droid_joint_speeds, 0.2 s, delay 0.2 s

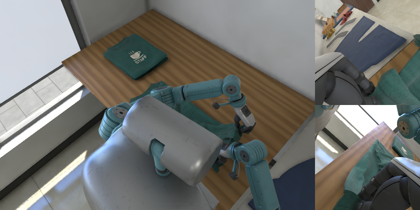R joints 43 15 -46 122 62 -94 -19, 331 12 949, 0 0 -100, -8 100 0, 1, tips 15 32 125, 21 48 125, 5 49 126. L joints 63 19 -49 84 75 -81 -37, 512 34 949, 0 0 -100, -9 100 0, 1, tips 14 -32 125, 21 -47 125, 6 -48 126. Torso joints 312. Base. Camera -69 -198 1888, 34 49 -80, 78 -63 -6

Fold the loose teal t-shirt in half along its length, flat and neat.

[0.48, -0.08, -0.30, -0.10, 0.19, 0.18, 0.39, 1.00, 0.000, 0.000, 0.000, 0.000, 0.000, 0.000, 0.000, 0.000, 0.000, 0.08, 0.19, 0.13, 0.16, 0.17, -0.18, 0.04, 1.00, 0.000, 0.000, 0.000, 0.000, 0.000, 0.000, 0.000, 0.000, 0.000, -0.001, 0.000, 0.000, 0.00]
